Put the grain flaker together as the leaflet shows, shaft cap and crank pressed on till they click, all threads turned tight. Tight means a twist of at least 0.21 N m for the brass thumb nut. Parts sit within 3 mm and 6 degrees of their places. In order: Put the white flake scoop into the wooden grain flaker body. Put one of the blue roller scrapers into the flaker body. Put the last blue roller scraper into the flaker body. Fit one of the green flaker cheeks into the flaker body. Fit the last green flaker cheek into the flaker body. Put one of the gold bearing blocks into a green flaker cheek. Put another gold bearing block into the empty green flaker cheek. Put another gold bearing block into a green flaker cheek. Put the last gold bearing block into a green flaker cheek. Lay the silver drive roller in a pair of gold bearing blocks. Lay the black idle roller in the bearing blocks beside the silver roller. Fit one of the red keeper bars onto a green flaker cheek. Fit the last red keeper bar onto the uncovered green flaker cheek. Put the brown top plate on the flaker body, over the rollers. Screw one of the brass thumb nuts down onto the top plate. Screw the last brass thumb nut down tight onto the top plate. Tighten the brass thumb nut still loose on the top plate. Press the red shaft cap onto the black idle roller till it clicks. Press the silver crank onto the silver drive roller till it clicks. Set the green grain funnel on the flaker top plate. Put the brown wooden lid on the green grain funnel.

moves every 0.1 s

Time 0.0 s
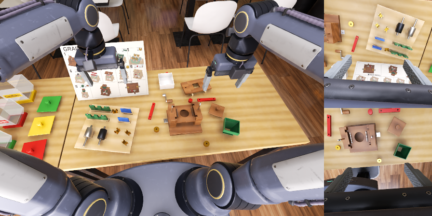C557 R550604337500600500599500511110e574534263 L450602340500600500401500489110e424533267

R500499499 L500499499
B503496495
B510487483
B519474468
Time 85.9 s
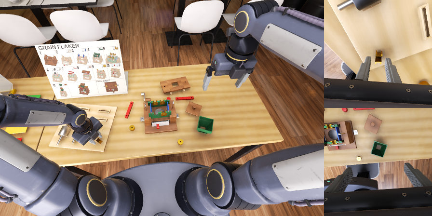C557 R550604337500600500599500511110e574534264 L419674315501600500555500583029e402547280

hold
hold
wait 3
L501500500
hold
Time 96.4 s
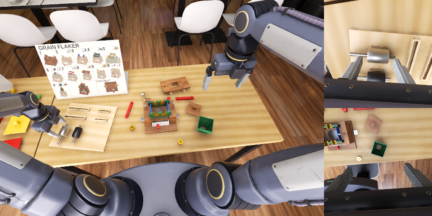C557 R550604337500600500599500511110e574534263 L373671327500600500510500599064e391555276

L501507500
L501509499
L501508499
L501504499
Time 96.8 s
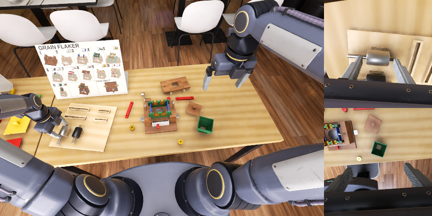C557 R550604337500600500599500511110e574534263 L373674327500600500509500600064e390556278

hold
hold
L500499499501500500460
L500500499500500500460
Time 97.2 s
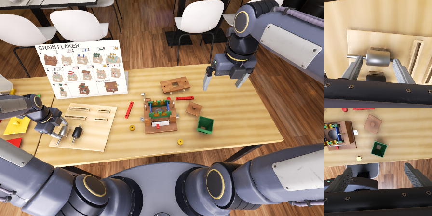C557 R550604337500600500599500511110e574534263 L373674327500600500510500600064e390556278

L500500499500500500460
L501499500
L501499500500500500460
L501499500500500500490
L501499499500500500490
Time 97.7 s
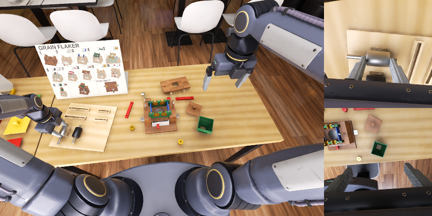C557 R550604337500600500599500511110e574534263 L373675327500600500509500600049e390556278

L501499499501500500490
hold
L501499499500500500500
hold
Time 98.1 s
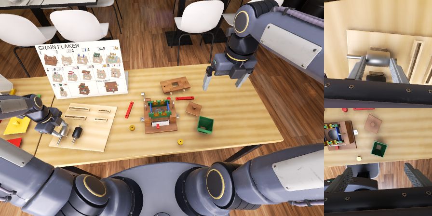C557 R550604337500600500599500511110e574534263 L373675327500600500510500600049e390556278

hold
hold
L501494499
L501487500
L505471501
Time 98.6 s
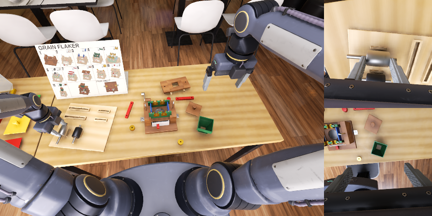C557 R550604337500600500599500511110e574534263 L373671327500600500509500600049e390555277

L512459502500499500500
L526455504
L539463506500498500500
L549474509500498500500
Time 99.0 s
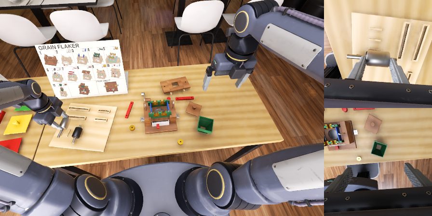C557 R550604337500600500599500511110e574534263 L383657329500600500508500600049e398546271

L553483510500497500500
L555487510500497500500
L554488509500497500500
L555488509
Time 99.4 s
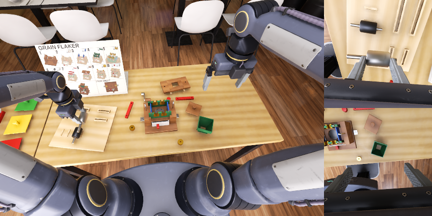C557 R550604337500600500599500511110e574534263 L408650333499600500503500600049e405542272

L554488510500498500500
L556488510500497499500
L557488510500497499500
L555488510500497500500
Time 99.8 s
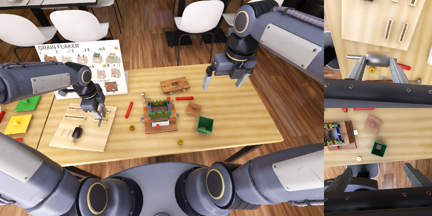C557 R550604337500600500599500511110e574534263 L432646338500600500499500600049e410541277

L555488510500497500500
L554488510
L555488509500498500500
L554488510501497500500
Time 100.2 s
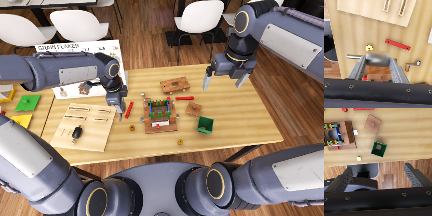C557 R550604337500600500599500511110e574534263 L454642342499600499496501600049e418542285

L555487510501497499500
L555487509500497499500
L554488509500498500500
L555488510500498500500
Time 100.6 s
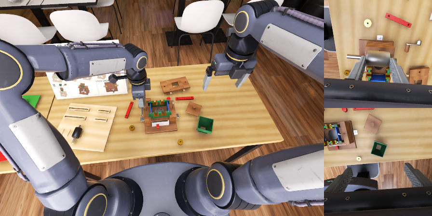C557 R550604337500600500599500511110e574534263 L477637347499600500492500600049e428544294

L554491510500497500500e529510523
L550502508
L543516507501498499500
L527525505
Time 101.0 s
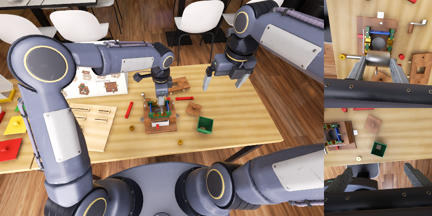C557 R550604337500600500599500511110e573534263 L497641351500600500488500599049e441549304

L510526502
L501517499500500500500
hold
hold
L498498499
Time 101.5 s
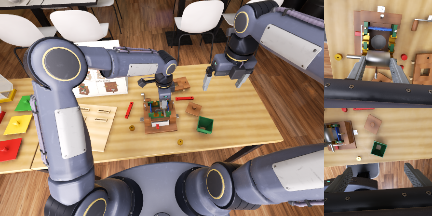C557 R550604337500600500599500511110e573534263 L499647351500600500488500599049e445552307

hold
hold
L499498499
L498498499
hold
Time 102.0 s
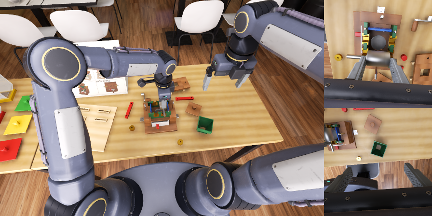C557 R550604337500600500599500511110e573534263 L498647351499600500488500599049e444552307

hold
L499498499
hold
L499500499
L500503499
L500506499500500499500
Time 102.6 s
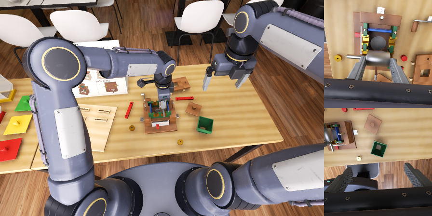C557 R550604337500600500599500511110e573534263 L498648351499600500488500599049e444552308

L500508499
L500510498
L500511498
L500511499
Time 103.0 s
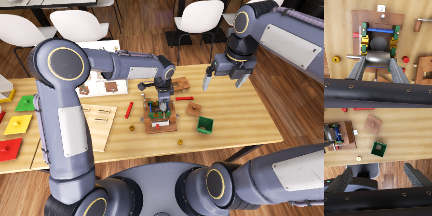C557 R550604337500600500599500511110e573534263 L498652351500600500488500599049e445554309

L499509499
L499506499
hold
hold
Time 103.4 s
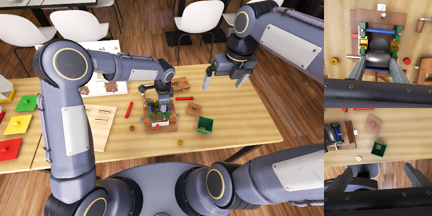C557 R550604337500600500599500511110e573534263 L498656351500600500488500599049e446555310

L499501499500500500511
hold
hold
hold
hold
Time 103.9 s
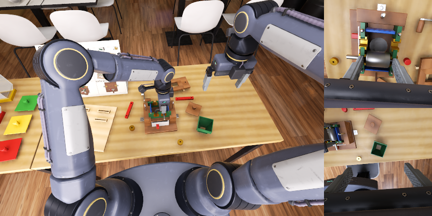C557 R550604337500600500599500511110e573534263 L498656351500600500488500599060e446555310

L499496499
L499491499500500500504
L495482498
L489476496
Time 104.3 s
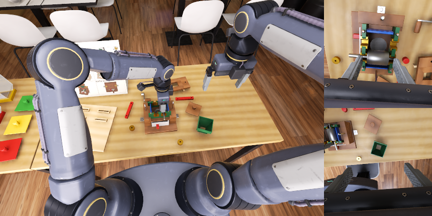C557 R550604337500600500599500511110e573534263 L497651350500600500488500599064e444554309

L474482493500502500500
L460496490500503500500
L450506487500503500500
L447510486500503500500
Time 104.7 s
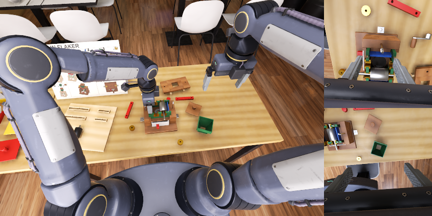C557 R550604337500600500599500511110e573534263 L483650347500600500492500600064e434549303

L445511486500503500500
L447511487500503500500
L447511487500503500500
L447512486500503500500
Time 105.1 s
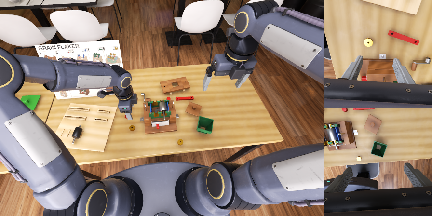C557 R550604337500600500599500511110e574534263 L458655341501600500497500600064e421546295

L447511486500503501500
L446511486500503501500
L447511487500503500500
L447512487500503500500
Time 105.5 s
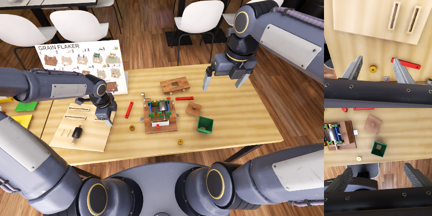C557 R550604337500600500599500511110e574534263 L438660336501600500501500600064e411546287

L448511487
L448511487500502501500
L446511486500503500500
L446512486500504500500
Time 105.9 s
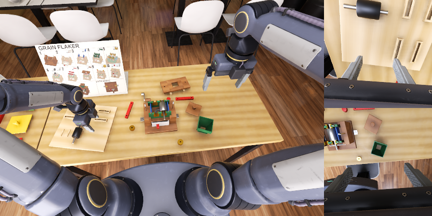C557 R550604337500600500599500511110e574534263 L413665330501600500505500600064e403547281

L447511487500503500500
L449511487500503501500
L458509489
L467507491500502501500
